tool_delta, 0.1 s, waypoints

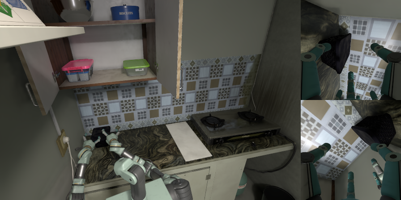R -384 817 1073, -42 17 89, -87 21 -45, 110, tips 0 -63 146, 54 31 147, -54 32 146. L -542 855 1051, -18 21 96, -60 -80 6, 109, tips 0 63 147, 54 -31 146, -54 -31 146. Base. Camera 1864, -2 43 90, 100 4 0

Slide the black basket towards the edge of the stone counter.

R546510525499499502501t500500500i500501499m500500500 L517474516500500499501t500501499i500500500m500500500 B499500500
